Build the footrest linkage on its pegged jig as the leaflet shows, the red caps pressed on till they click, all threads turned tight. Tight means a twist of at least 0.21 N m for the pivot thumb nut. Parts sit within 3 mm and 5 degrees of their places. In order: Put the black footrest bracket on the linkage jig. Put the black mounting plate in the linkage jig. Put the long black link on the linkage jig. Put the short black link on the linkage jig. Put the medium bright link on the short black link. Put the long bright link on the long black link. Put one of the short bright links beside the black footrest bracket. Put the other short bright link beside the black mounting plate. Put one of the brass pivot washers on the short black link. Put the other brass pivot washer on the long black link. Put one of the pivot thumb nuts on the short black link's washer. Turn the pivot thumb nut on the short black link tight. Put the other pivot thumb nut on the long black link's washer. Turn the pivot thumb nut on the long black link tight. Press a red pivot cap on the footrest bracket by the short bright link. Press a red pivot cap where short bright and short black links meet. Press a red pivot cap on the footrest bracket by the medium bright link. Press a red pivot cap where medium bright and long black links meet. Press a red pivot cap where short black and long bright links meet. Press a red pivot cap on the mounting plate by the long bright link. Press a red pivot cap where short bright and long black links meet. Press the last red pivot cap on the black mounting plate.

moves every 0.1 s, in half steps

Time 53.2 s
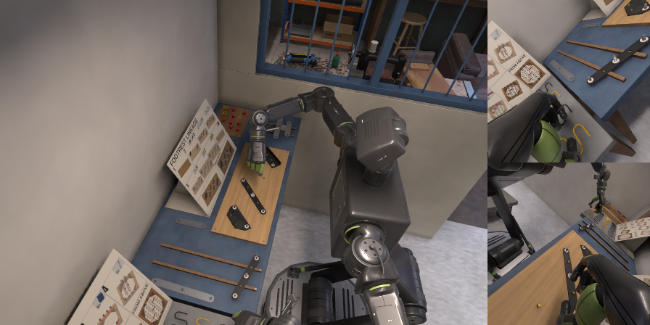C545 R527764506504600498496498400020t516522607i517571607m507544574r491540566l478539559e591708556 L511773346500600500587500451020t517477606i517429607m506457575r490460566l479461560e591706291

R511498529499464502500
R511498529500464500500
R512496527502464501500
R512496527501464503500
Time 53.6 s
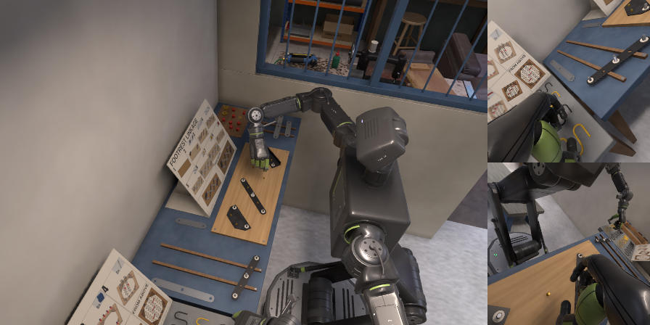C545 R529764512503600499523499403020t516522607i517571607m507544574r491540566l478539559e588708556 L511773346500600500587500451020t517477606i517429607m506457575r490460566l479461560e591706291

R511498529499464502500
R513498530499464502500
R513498530501464503500e486494497
R512498527501464503500
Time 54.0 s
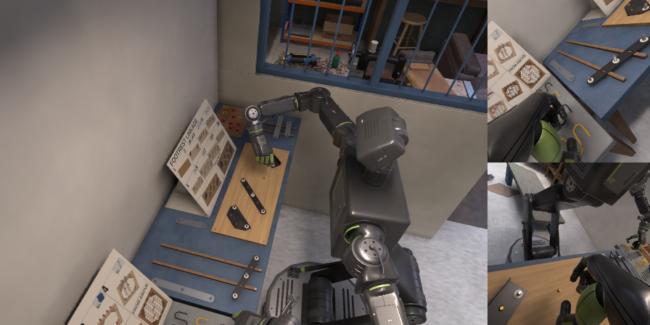C545 R532763518501600500548499412020t516522607i517571607m507544574r491540566l478539559e586708555 L511773346500600500587500451020t517477606i517429607m506457575r490460566l479461560e591706291

R512496527499464502500
R512496525500466500500
R507498517500480500500
hold
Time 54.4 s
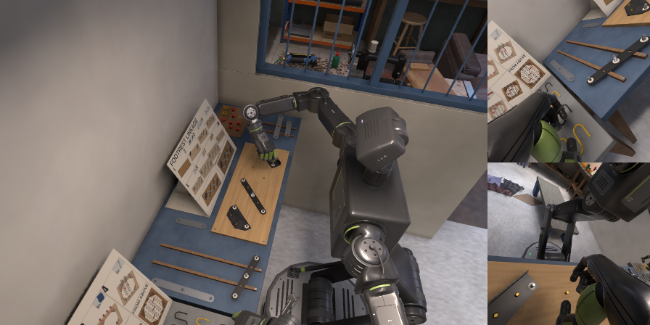C545 R534763523501600499564499423020t516522607i517571607m507544574r491540566l478539559e585708555 L511773346500600500587500451020t517477606i517429607m506457575r490460566l479461560e591706291

hold
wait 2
B500499500
B502493500
B504480500
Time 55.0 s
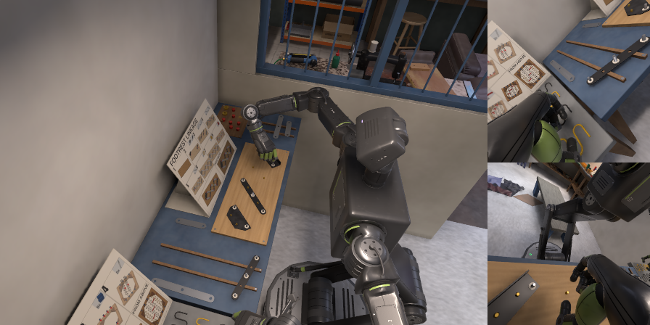C545 R534763523501600500564499423020t516522607i517571607m507544574r491540566l478539559e585708556 L511774346500600500587500451020t517477606i517429607m506457575r490460566l479461560e591706292

B507466501
B509455501
B511447501
B512443501
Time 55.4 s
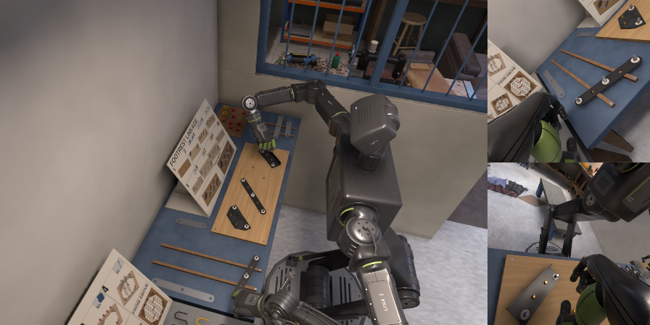C545 R533763542501600500564499423020t516522607i517571607m507544574r491540566l478539559e584708574 L511773365500600500587500451020t517477606i517429607m506457575r490460566l479461560e591706310

B512443501
R499496496500498500500 B511447501
B510455500
B507466500
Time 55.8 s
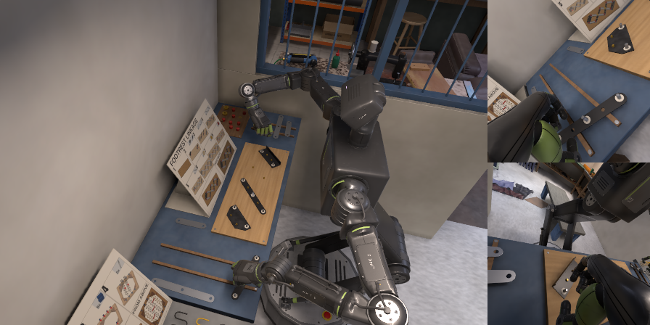C545 R532763566501600499565499424020t516522607i517571607m507544574r491540566l478539559e582708597 L510773389500600499587500451020t517477606i517429607m506457575r490460566l479461560e590706333

B504479500
hold
hold
hold
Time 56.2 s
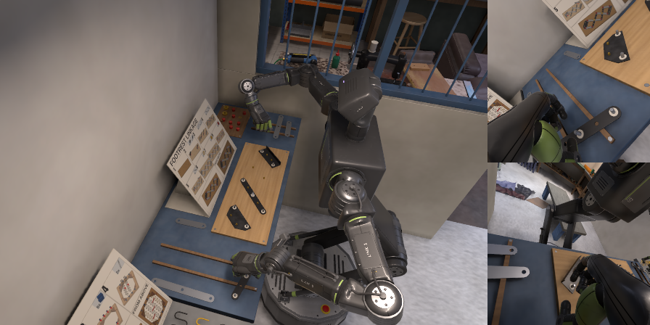C545 R531763570501600499565499424020t516522607i517571607m507544574r491540566l478539559e582708602 L510773393500600500587500451020t517477606i517429607m506457575r490460566l479461560e590706339

hold
hold
hold
hold
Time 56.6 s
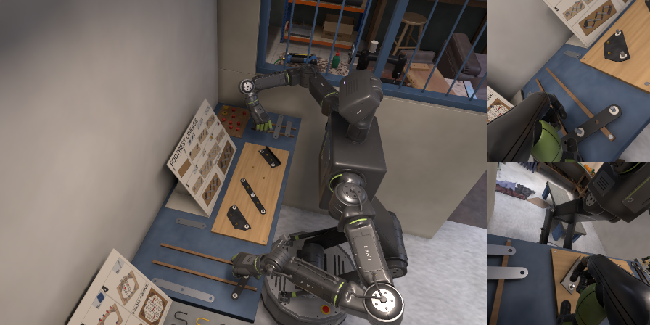C545 R531763570501600499565499424020t516522607i517571607m507544574r491540566l478539559e582708602 L510773393500600500587500451020t517477606i517429607m506457575r490460566l479461560e590706338

hold
hold
L503518499
L502538501
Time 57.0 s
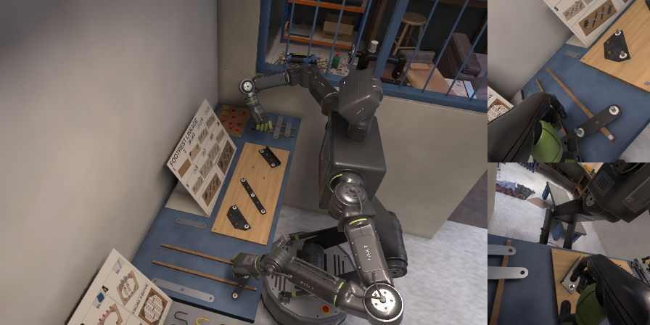C545 R531763570501600499565499424020t516522607i517571607m507544574r491540566l478539559e582708602 L510775393500600500587500451020t517477606i517429607m506457575r490460566l479461560e590706338

L502544501
L502538501
L502528501
L502520501
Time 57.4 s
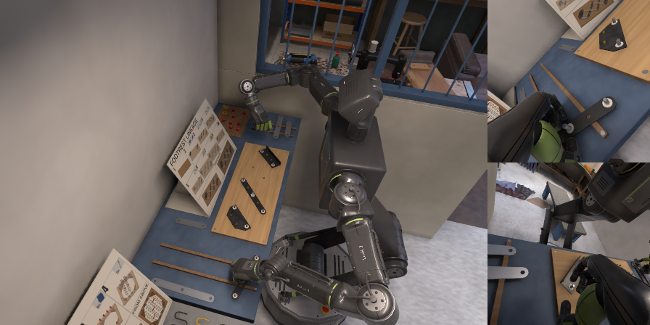C545 R531763570501600499565499424020t516522607i517571607m507544574r491540566l478539559e582708602 L510783393500600500587500451020t517477606i517429607m506457575r490460566l479461560e586706338

L500508500
hold
hold
hold
Lt500495500i500504500
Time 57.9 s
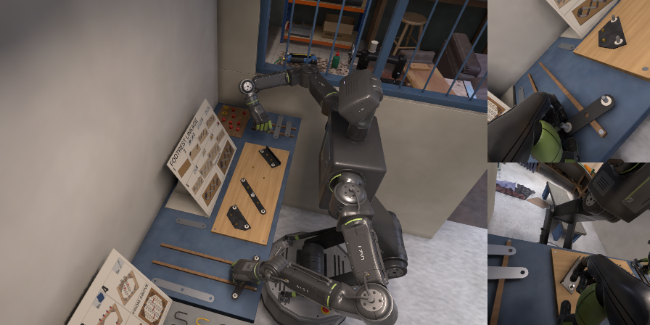C545 R531763570501600499565499424020t516522607i517571607m507544574r491540566l478539559e582708602 L510785393500600500587500451019t517477606i517429607m506457575r490460566l479461560e585706338

hold
Lt501496500i501505500
Lt501498500i501505500
hold
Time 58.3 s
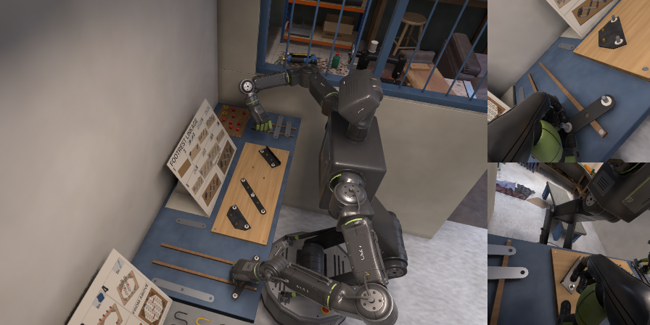C545 R531763570501600499565499424020t516522607i517571607m507544574r491540566l478539559e582708602 L510784393500600500587500451012t517473607i518435608m506457575r490460566l479461560e585706338

Lt500502500i499500500
Lt500499499i500502499m500500499r500500499l500500499
Lt500495498i501505498m500500497r500500497l501500497
Lt500493497i501508496
Li501507497m500500497r500500497l501499497
L500494500t500493498i501508497m500500497r500500497l501500497
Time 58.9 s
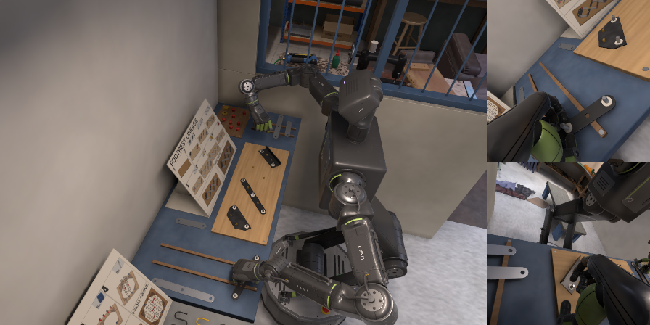C545 R531763570501600499565499424020t516522607i517571607m507544574r491540566l478539559e582708602 L510784393500600500587500451010t517472606i518436607m506456571r490460563l479461557e585706338

L500484500t501496499i501505499m500500497r500500497
L500462500500502500500t500498499i500504499m500500497r500500497l500500498
L501438504502506501500r500499499
L504426518500516500500e519502500
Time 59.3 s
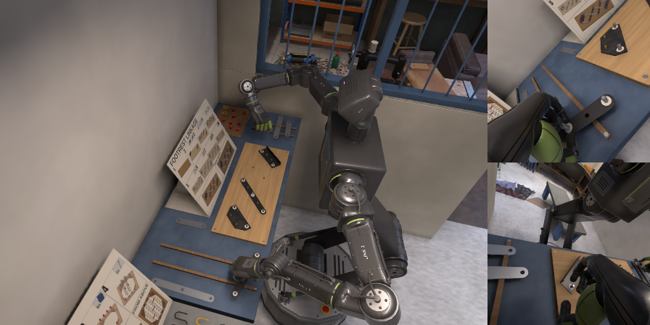C545 R531763570501600499565499424020t516522607i517571607m507544574r491540566l478539559e582708602 L510777393500600500587500450010t517471606i518436608m506456568r490460560l479460554e589705338

L507426541500528500500e498506499
L508438562500534500500
L509456577500536500500
L510470586500538500500
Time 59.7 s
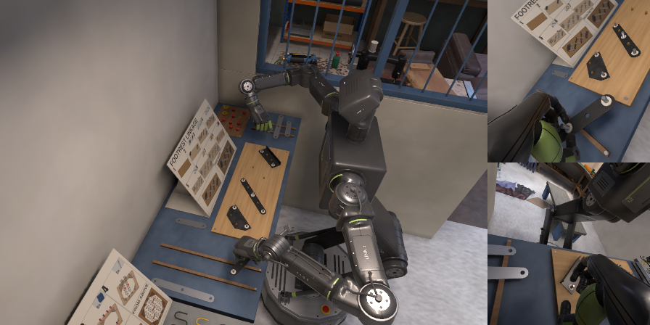C545 R531763570501600499565499424020t516522607i517571607m507544574r491540566l478539559e582708602 L512764405500600500573500431010t517471606i518436608m506456568r490459560l479460554e584706338

L512480591501538498500
L512490591501536498500
L514494592502536501500
L514496592502536501500
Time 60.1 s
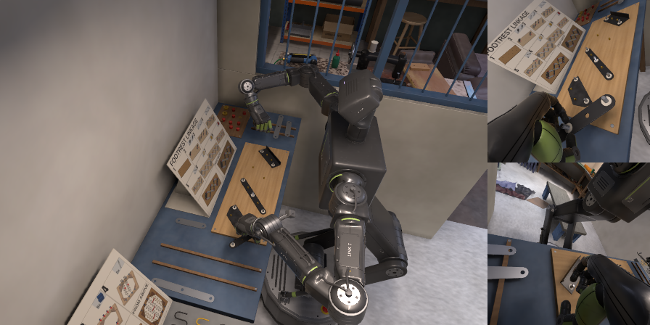C545 R531763570501600499565499424020t516522607i517571607m507544574r491540566l478539559e582708602 L514762425500600500551500414010t517471606i518436608m506456568r490459560l479460554e566705341

L512498591500536500500
Re502500501 L512498591500536500500e396490544
L512498591502538501500e400488554
L512496591502538501500
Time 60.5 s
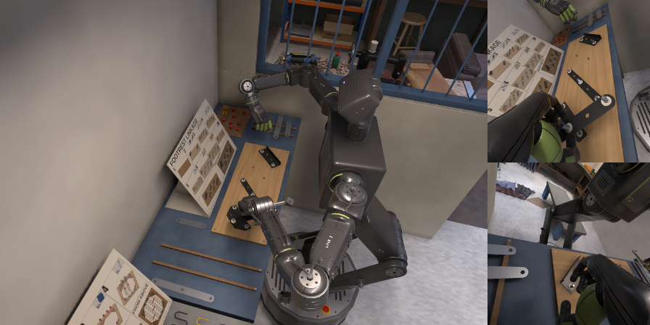C545 R531763570501600499565499424020t516522607i517571607m507544574r491540566l478539559e582708602 L517762445500600500525500403010t517471606i518436608m506456568r490459560l479460554e543703350

L515498590500536500500
L515496590500536500500
L512498591502536501500
L512498591502536501500e426500589
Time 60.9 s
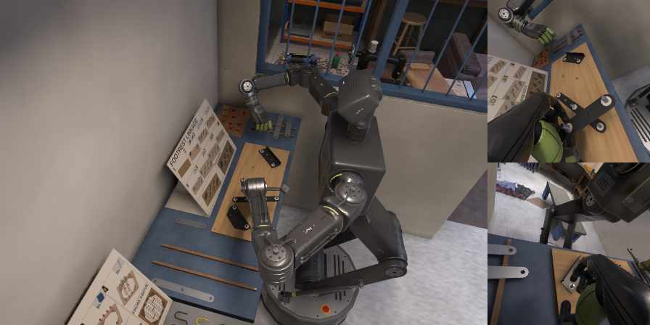C545 R531763570501600499565499424020t516522607i517571607m507544574r491540566l478539559e582708602 L519762465500600499498499400010t517471606i518436608m506456568r490459560l479460554e524703367

Re502494501 L515496590502536501500e435498594
L515496590502536501500e443504597
L513498589502536501500e452510602
L513496589502536501500e460512601
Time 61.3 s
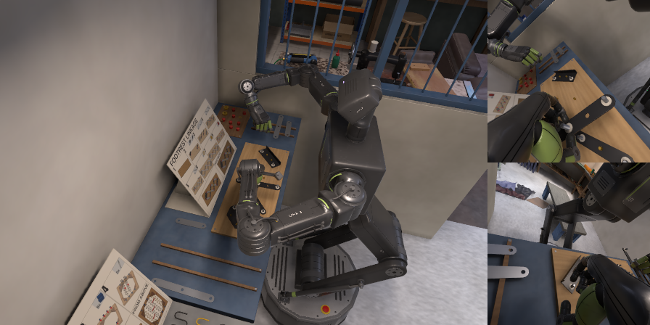C545 R531763571501600499565499424020t516522607i517571607m507544574r491540566l478539559e582708602 L522762485500600500471500404010t517471606i518436608m506456568r490459560l479460554e512704388

L513496589502538501500e468514603
L514498588500538500500e476514610
L513498589500536500500e485520609
L513508585502536501500e494522608
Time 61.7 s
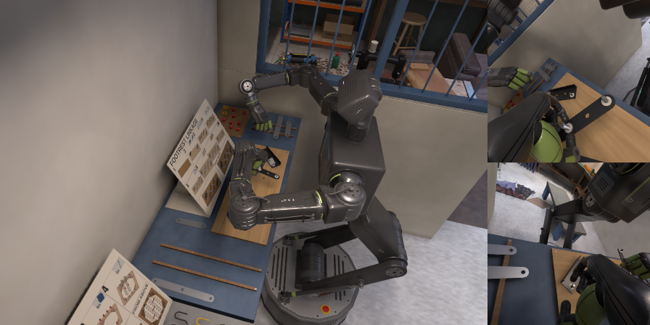C545 R531763571501600499565499424020t516522607i517571607m507544574r491540566l478539559e582708602 L525762505500600499446499416010t517471606i518436608m506456568r490459560l479460554e506707412

L511530576502536501500
L510550556502536501500
L508562532502532501500
L504562512502528501500
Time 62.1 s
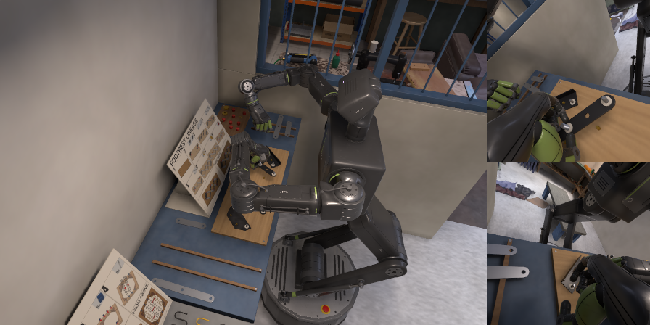C545 R531763571501600499565499424020t516522607i517571607m507544574r491540566l478539559e582708602 L526772518500600500426500433010t517471606i518436608m506456568r490459560l479460554e508716430

L502552501502522501500
L501532498502514501500
L501512498
hold
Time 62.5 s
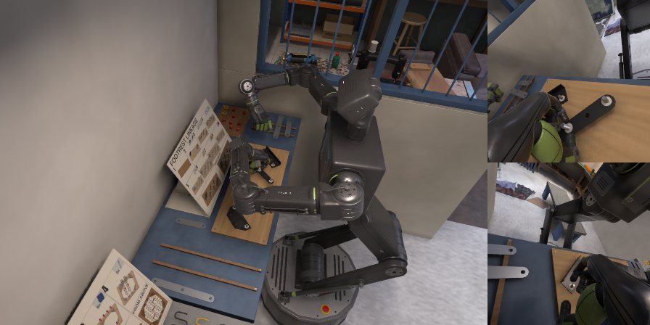C545 R531763570501600499565499424020t516522607i517571607m507544574r491540566l478539559e582708602 L526780519500600500419501442010t517471606i518436608m506456568r490459560l479460554e510722433

hold
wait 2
L501496496
L502496494
hold
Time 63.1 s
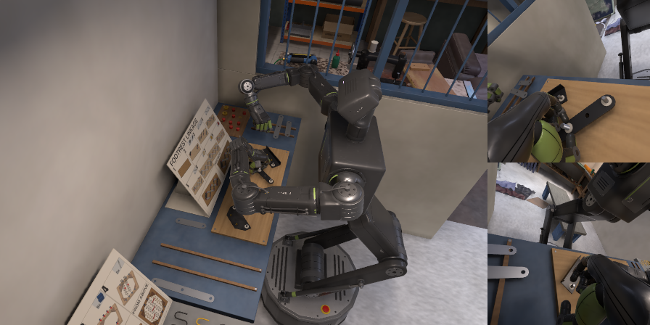C545 R531763571501600499565499424020t516522607i517571607m507544574r491540566l478539559e582708602 L526780518500600500419500442010t517471606i518436608m506456568r490459560l479460554e510722433

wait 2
L501498498
L499500497
L497500497501500503500
L497500497
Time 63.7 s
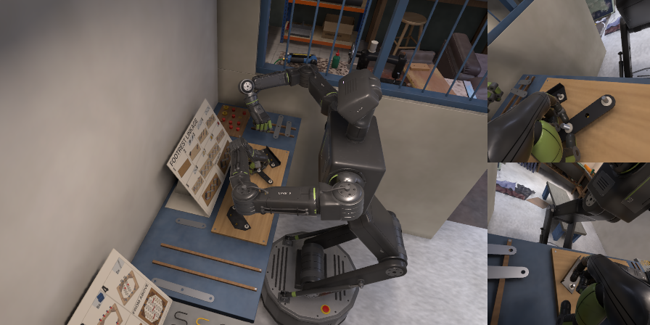C545 R531763571501600499565499424020t516522607i517571607m507544574r491540566l478539559e582708602 L526781518499600501419500442010t517471606i518436608m506456568r490459560l479460554e510722433

L499500497
L501502498502500501500
L503504499
L503504499
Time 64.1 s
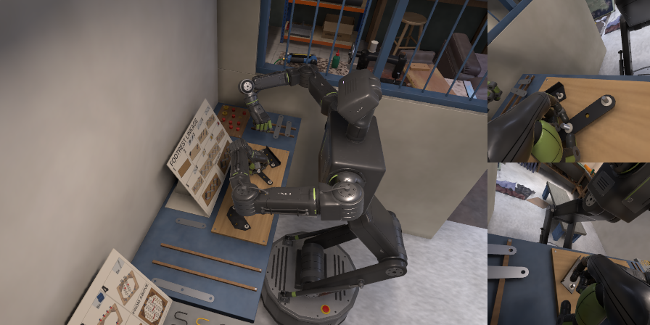C545 R531763570501600499565499424020t516522607i517571607m507544574r491540566l478539559e582708602 L525782518499600502419500442010t517471606i518436608m506456568r490459560l479460554e510723432

L501506498e501498504
L501506498
L501504498
hold
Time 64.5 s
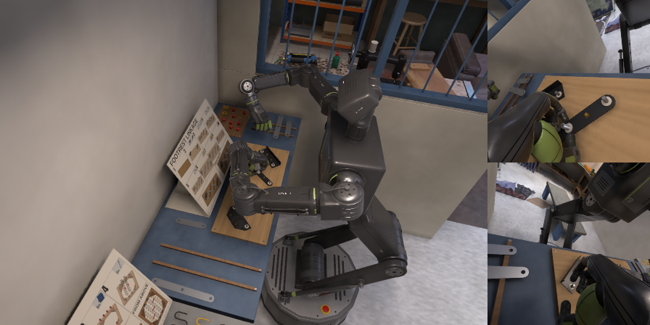C545 R531763571501600499565499424020t516522607i517571607m507544574r491540566l478539559e582708602 L525783518499600502419500442010t517471606i518436608m506456568r490459560l479460554e510723433

hold
hold
R510500520503492499500 Lt500499499i500502499
R520502545503482497500 L503496499t500501500i500501500
R535502563506474496500 L503494499t500502500i500498500
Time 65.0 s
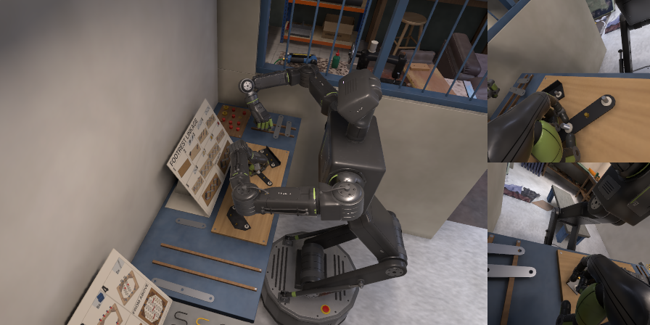C545 R533764575502600500570499428020t516522607i517571607m507544574r491540566l478539559e583708603 L525783518499600502419500442011t517472606i518435608m506456568r490459560l479460554e510723433

R546500573508468494500 L503492499t500505501i500496500
R554500576508466494500 L501482496t499506500i499493499m500500502r500500501l500500501
R557502573508466494500 L501470496t499504500i499495500m500500504r500500502l500500502
R563502567510464495500e544486509 L499458496500492500500m500500505r500500504
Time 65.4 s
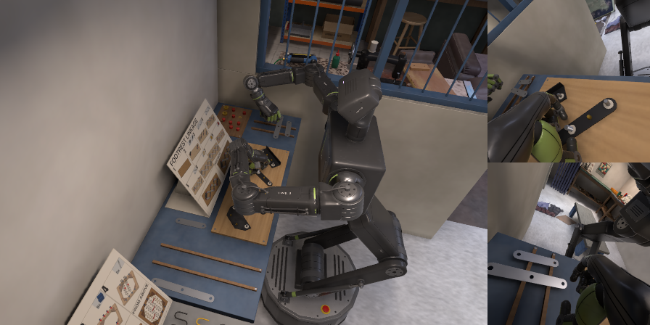C545 R544764592505600506585499447020t516522607i517571607m507544574r491540566l478539559e590707604 L525780518499600502419500442019t517478607i517429607m506457569r491460561l479460555e509721432

R566504559512466496500e547476506 L499452496500482500500m500500504r500500504l500500502e494484494
R558520541510468497500e539486505 L494456492500472500500r500500502l500500502e490470473
R543540522508472496500 L492466487500464500500m500500502r500500502e489466464
R525544507507478498500 L489472483500462500500m500500501l500500502e491466465
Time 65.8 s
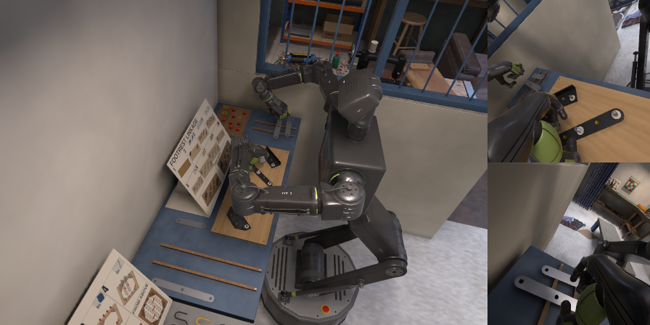C545 R556769602505599514595500468020t516522607i517571607m507544574r491540566l478539559e598705605 L524771517498600501431500427020t516478607i517429608m506457574r491460565l478460558e507715426

R511538500504484499500 L488478481501462498500e494470464
R503520499503492499500 L486480478501460498500e495468460
L485482476500460500500e497470461
L483484475500462500500
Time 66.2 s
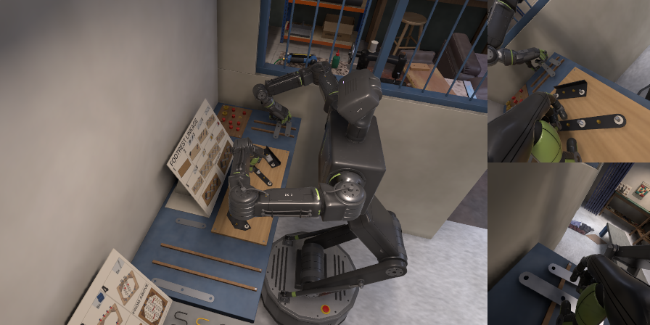C545 R557775602505598517597499475020t516522607i517571607m507544574r491540566l478539559e598706605 L521767513499600501455500410020t516478607i517429608m506457574r491460566l478460559e506708417

L483488475500462500500
L481490474500462500500
L481490474500462500500
L481492474500462500500
